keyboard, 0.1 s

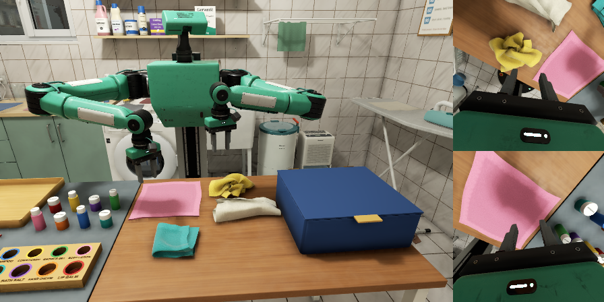R -290 461 856, 1 100 0, -68 1 -73, 44. L -23 385 946, 0 100 1, -89 0 -45, 44. Base. Camera 1391, 0 39 92, 100 0 0

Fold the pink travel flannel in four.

R> a5 w5 q2 L> a2 f3 w2 e4
